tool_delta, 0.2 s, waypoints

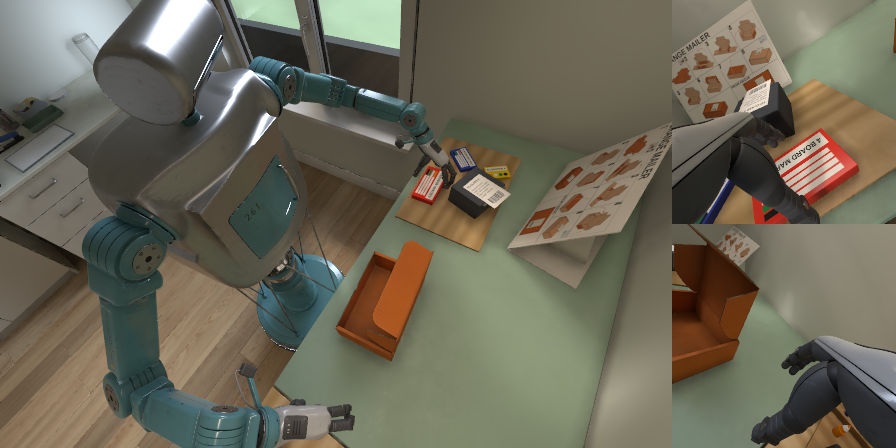R -129 705 14, 11 97 20, 99 -8 -15, 83, tips 15 -2 125, 21 96 126, 4 96 125. L 206 831 680, -11 98 -17, -85 0 53, 96, tips 15 10 124, 21 -104 125, 4 -104 126. Base. Camera 1638, -12 84 53, 99 15 0

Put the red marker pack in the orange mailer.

R500500500500500500501t500500500i500500500m500500500 L496500517500500500500t500499500i500500500m500500500 B500500500
